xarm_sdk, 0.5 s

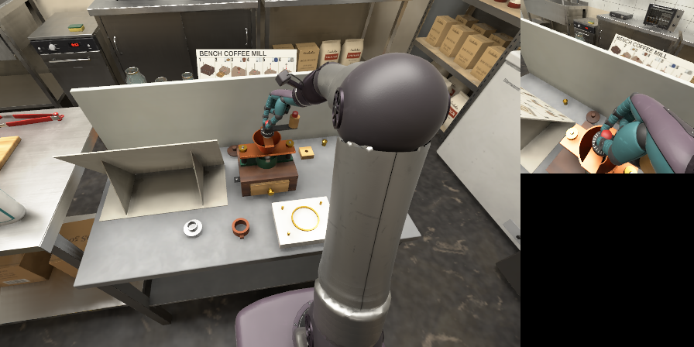R 603 29 1013, -7 44 -89, 98 19 1, 2, tips 16 33 123, 17 55 125, 7 45 62, -10 44 55, -22 42 51. Base. Head -9 50. Camera 18 142 1484, 63 -10 -77, -15 -99 0
arm.set_servo_cartesian([602.9, 29.2, 1012.7, 179.2, -26.7, 101.3])
arm.set_gripper_position(19)
arm.move_thumb(15.6, 32.7, 123.2)
arm.move_index(16.8, 54.7, 124.5)
arm.move_middle(6.8, 45.1, 62.2)
arm.move_ring(-10.1, 43.6, 55.3)
arm.move_little(-22.4, 41.6, 51.0)
base.move(0.0, 0.0, 0.0)
head.move(-8.9, 50.0)

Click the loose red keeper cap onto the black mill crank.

arm.set_servo_cartesian([600.8, 28.5, 1004.3, 179.9, -26.4, 101.4])
arm.set_gripper_position(43)
arm.move_thumb(16.0, 29.5, 123.3)
arm.move_index(16.9, 57.6, 124.5)
arm.move_ring(-10.2, 43.7, 54.9)
arm.move_little(-21.5, 42.1, 50.4)
base.move(0.1, 0.1, 0.0)
